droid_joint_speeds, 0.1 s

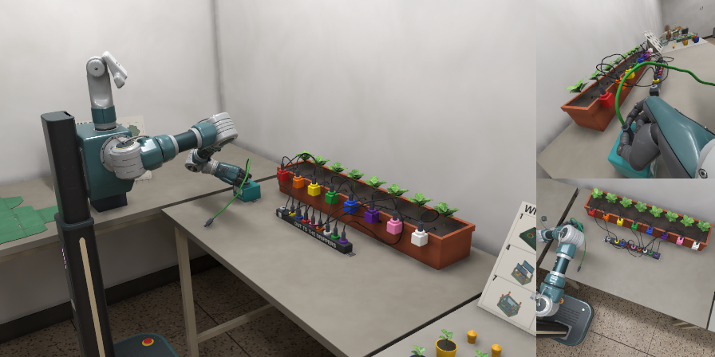R joints 97 -1 -125 94 -132 104 24, 600 24 86, 84 3 -54, 10 -99 9, 3, tips 17 34 106, 18 58 108, 7 45 62, -11 44 56, -22 42 51. Torso joints 625. Base. Camera -429 -1710 836, 51 78 -35, 83 -56 -4

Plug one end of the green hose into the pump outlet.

[-0.05, -0.04, -0.02, -0.07, -0.02, -0.02, 0.00, 1.00, 0.005, 0.010, -0.011, 0.010, -0.019, -0.010, 0.000, -0.005, 0.011, 0.000, 0.000, 0.000, 0.000, 0.000, 0.000, 0.000, 0.000, 0.000, 0.00]
